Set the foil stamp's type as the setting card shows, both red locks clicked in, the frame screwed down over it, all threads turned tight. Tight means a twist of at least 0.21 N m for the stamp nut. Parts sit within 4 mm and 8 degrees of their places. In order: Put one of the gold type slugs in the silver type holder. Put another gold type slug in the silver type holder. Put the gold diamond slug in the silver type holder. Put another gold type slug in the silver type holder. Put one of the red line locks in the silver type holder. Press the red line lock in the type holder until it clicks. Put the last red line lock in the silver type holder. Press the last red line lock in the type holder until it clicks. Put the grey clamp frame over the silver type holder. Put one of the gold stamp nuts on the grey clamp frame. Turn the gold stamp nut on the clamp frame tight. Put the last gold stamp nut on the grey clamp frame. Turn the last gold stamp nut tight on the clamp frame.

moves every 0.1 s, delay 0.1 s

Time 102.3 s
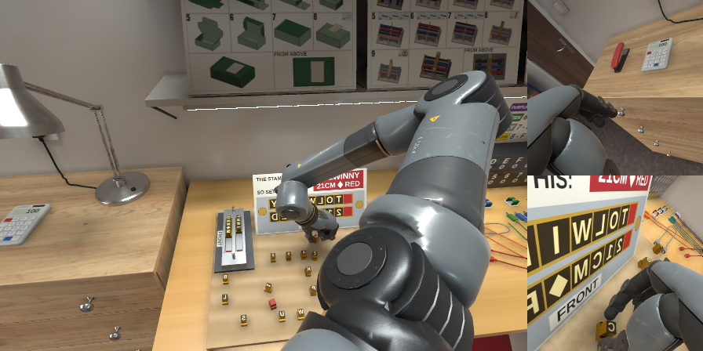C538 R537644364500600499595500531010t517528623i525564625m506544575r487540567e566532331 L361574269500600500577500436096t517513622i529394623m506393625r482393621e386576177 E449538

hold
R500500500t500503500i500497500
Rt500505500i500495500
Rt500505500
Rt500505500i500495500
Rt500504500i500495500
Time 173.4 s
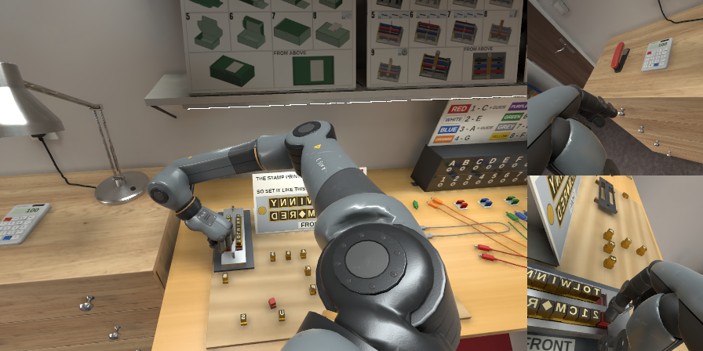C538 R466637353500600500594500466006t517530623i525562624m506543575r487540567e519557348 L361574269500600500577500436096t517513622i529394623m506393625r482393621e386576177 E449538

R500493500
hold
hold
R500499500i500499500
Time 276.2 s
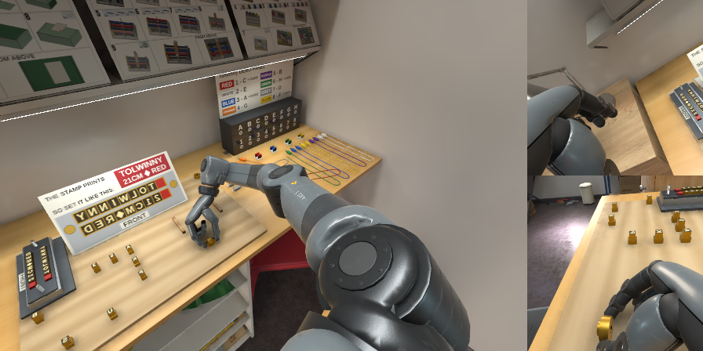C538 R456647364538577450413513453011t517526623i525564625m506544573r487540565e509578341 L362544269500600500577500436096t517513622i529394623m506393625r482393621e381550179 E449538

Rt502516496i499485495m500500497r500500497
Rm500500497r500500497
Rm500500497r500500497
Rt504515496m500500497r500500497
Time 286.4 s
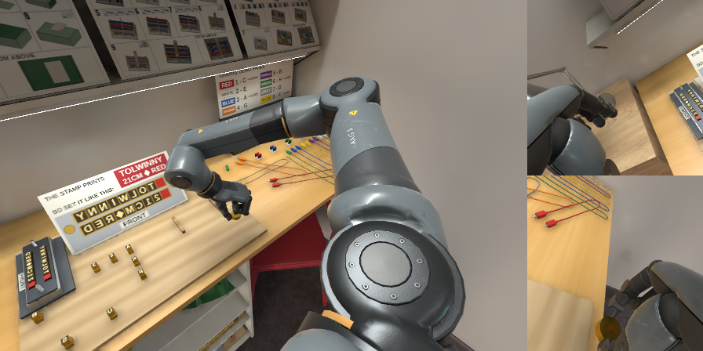C538 R477621366499600499593501537011t516527623i525564625m506545564r486543557e533537346 L362544269500600500577500436096t517513622i529394623m506393625r482393621e381550179 E449538

Rt502506499i499494498
Rr500500501 B502500503
Rm500499501 B507500512
B514500525
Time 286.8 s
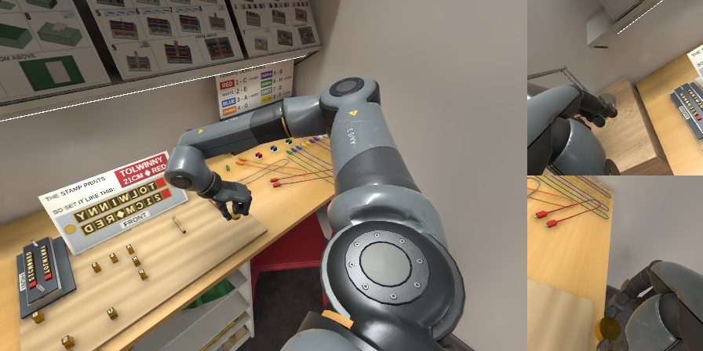C538 R477621366499600499593501537013t517526623i525564625m506546563r486543557e533537346 L362543269500600500577500436096t517513622i529394623m506393625r482393621e381550180 E449538

B521501539
R495501500500500499500 L495502500 B527501551
B532502560
L497501498 B537502566
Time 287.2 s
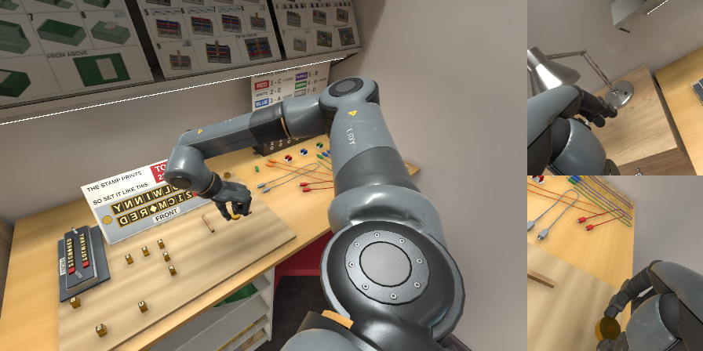C538 R476621365499600499593501537012t517526623i525564625m506544564r486543557e536537344 L362543269500600500577500436096t517513622i529394623m506393625r482393621e381550181 E449538

R499499500 B540503572
R499499500 B542503575
B542503576
B542503573
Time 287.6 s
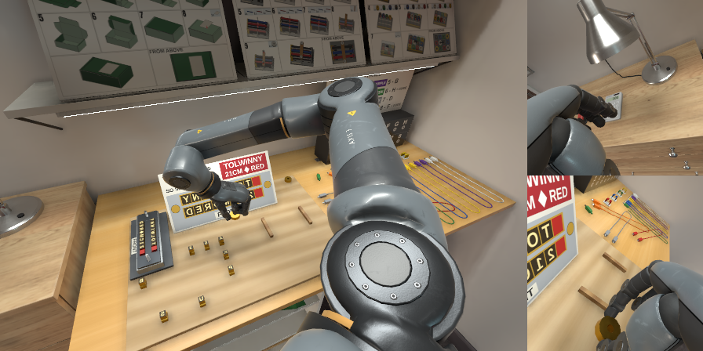C538 R476621366500600499593501537012t517526623i525564625m506544564r486543557e537538344 L361544269500600500577500436096t517513622i529394623m506393625r482393621e381550181 E449538

L500500498 B539503569
B536502563
B531502554
R503499499 B526502544
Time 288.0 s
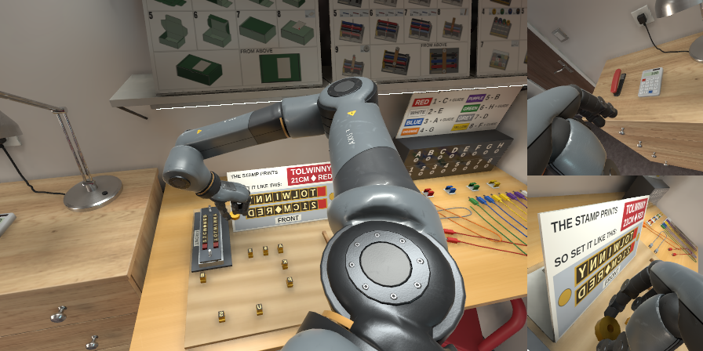C538 R477621366500600499593500537012t517526623i525564625m506544564r486543557e536538345 L361544269500600500577500436096t517513622i529394623m506393625r482393621e382550180 E449538

L503498500 B519501533
B512501519
L503499500
R504499500 L504498500
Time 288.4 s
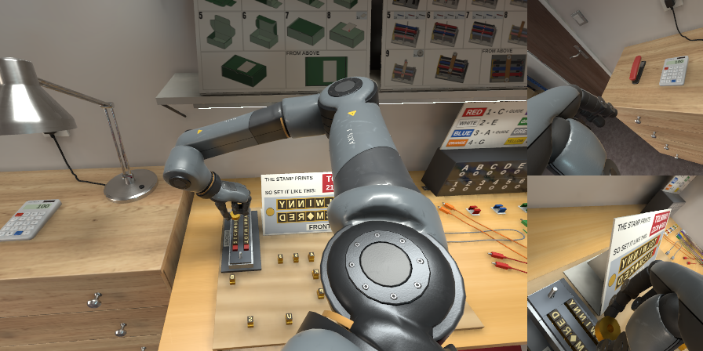C538 R477621366500600499593500537012t517526623i525564625m506544564r486543557e534537346 L362544269500600500577500436096t517513622i529394623m506393625r482393621e382550179 E449538

L504498500
hold
hold
hold
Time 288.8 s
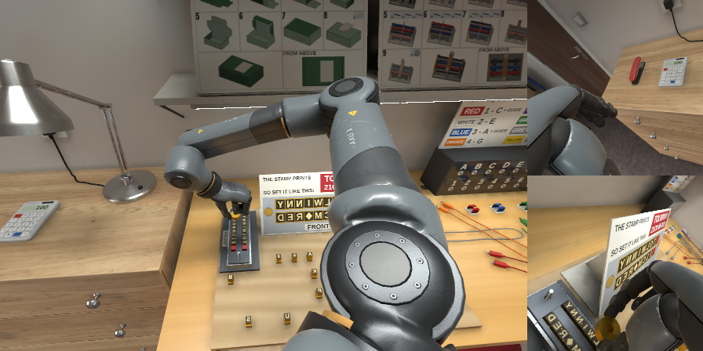C538 R477621366500600499593501537012t517526623i525564625m506544564r486543557e532537346 L362543269500600500577500436096t517513622i529394623m506393625r482393621e380550179 E449538

R500506507 B500500500
R501512515500499500500
R501516522500498500500
R501517528500498500500t501509498i499493498
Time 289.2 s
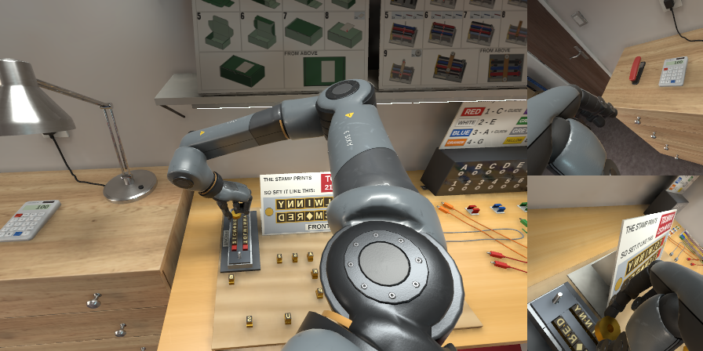C538 R477624370500600499593500537012t517526623i525564625m506544564r486543557e531539347 L362544269500600500577500436096t517513622i529394623m506393625r482393621e381550180 E449538

R500515532500498500500t502510498i499491498
R500511532500497500500t502512497i499490497m500501499r500500499
R500507526t502513497i499488497
R501505518t502514496i499486495
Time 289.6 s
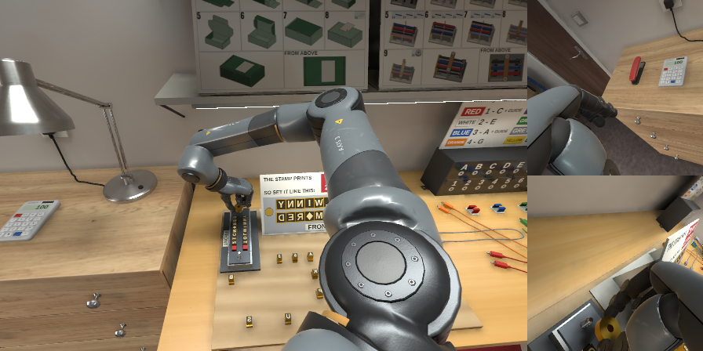C538 R478630384500600499591500541012t517527623i525564625m506545564r486543557e529542347 L362544269500600500577500436096t517513622i529394623m506393625r482393621e381550179 E449538

R500502509t502515496i499485495
R500500503t502510498i499490497
Rt502506499i499494499
hold
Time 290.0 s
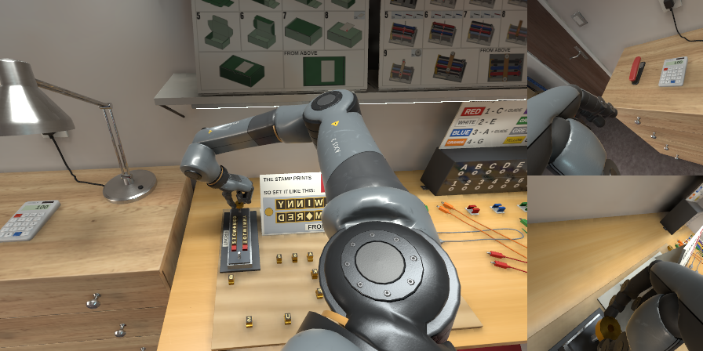C538 R478631387500600499591500541012t516527623i525564625m506545563r486543556e527543348 L362544269500600500577500436096t517513622i529394623m506393625r482393621e381550179 E449538

Rm500499501r500500501
R500501500
R500502500
R499502500
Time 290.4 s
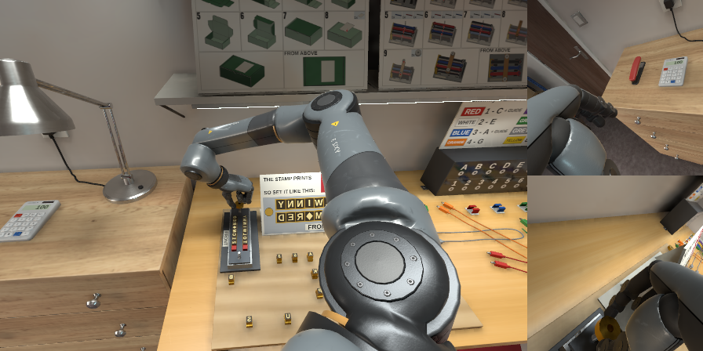C538 R478632387500600499591500541012t517526623i525565625m506544564r486543557e527543348 L362544269500600500577500436096t517513622i529394623m506393625r482393621e381550179 E449538

R499503500
R500503499
R500503499
hold
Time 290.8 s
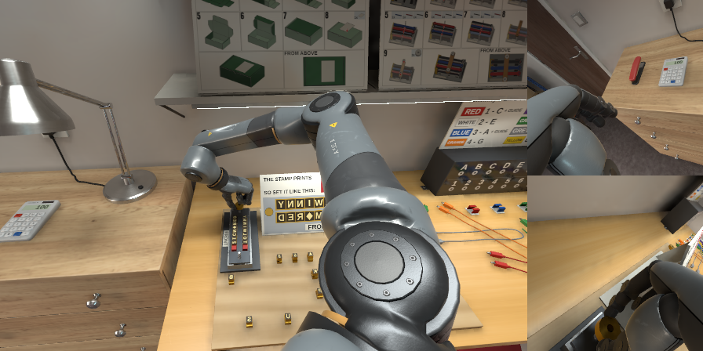C538 R478633387500600499591500541012t517526623i525565625m506544564r486543557e526544348 L362544269500600500577500436096t517513622i529394623m506393625r482393621e381550179 E449538

hold
hold
R500503500
R500506500
